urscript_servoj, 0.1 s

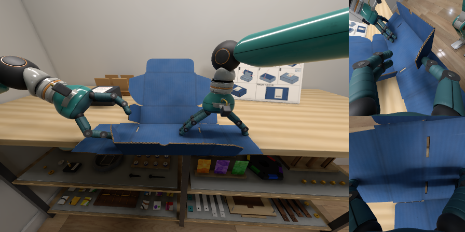R joints 77 38 -76 74 85 -81 -36, 502 -128 -2, -9 1 -100, 6 100 1, 126, tips 0 -102 125, 12 102 128, -12 103 128. L joints 41 52 -33 84 114 -70 -29, 473 156 70, -1 -83 -55, -70 40 -59, 61, tips 0 41 146, 12 -37 146, -12 -38 147. Torso joints 485. Base. Head 0 30. Camera 198 0 247, 87 0 -50, 0 -100 0
servoj([1.3409, 0.6628, -1.3189, 1.2918, 1.4890, -1.4054, -0.6237]) # right
rq_move(0) # right
set_thumb([0.000, -0.102, 0.125]) # right
set_index([0.012, 0.102, 0.128]) # right
set_middle([-0.012, 0.103, 0.128]) # right
servoj([0.7198, 0.9056, -0.5698, 1.4700, 1.9856, -1.2143, -0.5147]) # left
rq_move(131) # left
set_thumb([0.000, 0.041, 0.146]) # left
set_index([0.012, -0.037, 0.146]) # left
set_middle([-0.012, -0.038, 0.147]) # left
set_torso([0.485])
set_base([0.000, 0.000, 0.0000])
set_head([-0.0016, 0.5192])

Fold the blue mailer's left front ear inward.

servoj([1.3445, 0.6436, -1.3390, 1.2763, 1.4752, -1.4195, -0.6207]) # right
set_thumb([0.000, -0.101, 0.126]) # right
set_index([0.012, 0.103, 0.127]) # right
set_middle([-0.012, 0.095, 0.134]) # right
servoj([0.7427, 0.8578, -0.5735, 1.5096, 1.9282, -1.1901, -0.6276]) # left
rq_move(135) # left
set_thumb([0.000, 0.039, 0.146]) # left
set_index([0.012, -0.037, 0.147]) # left
set_middle([-0.012, -0.037, 0.147]) # left
set_base([0.000, 0.000, -0.0001])
